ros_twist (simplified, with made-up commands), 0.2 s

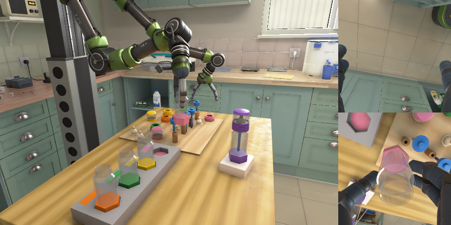R 587 -362 1042, 0 2 -100, -34 94 2, 40, tips 0 -29 145, 12 27 146, -12 28 147. L 601 220 895, 0 0 -100, -100 0 0, 126, tips 0 75 145, 12 -74 147, -12 -74 147. Base. Camera 748 -1087 1262, -26 91 -33, 96 26 -2

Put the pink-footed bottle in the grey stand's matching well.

right_twist: {linear: {x: -0.095, y: -0.196, z: -0.050}, angular: {x: 0.02, y: 0.00, z: -0.38}}
right_gripper: {position: 0.025}
right_thumb: {thumb_x: 0.000, thumb_y: 0.000, thumb_z: 0.000}
right_index: {index_x: 0.000, index_y: 0.000, index_z: 0.000}
right_middle: {middle_x: 0.000, middle_y: 0.000, middle_z: 0.000}
left_twist: {linear: {x: 0.000, y: 0.000, z: 0.000}, angular: {x: 0.00, y: 0.00, z: 0.00}}
left_gripper: {position: 0.126}
left_thumb: {thumb_x: 0.000, thumb_y: 0.000, thumb_z: 0.000}
left_index: {index_x: 0.000, index_y: 0.000, index_z: 0.000}
left_middle: {middle_x: 0.000, middle_y: 0.000, middle_z: 0.000}
cmd_vel: {linear: {x: 0.000, y: 0.000}, angular: {z: 0.00}}
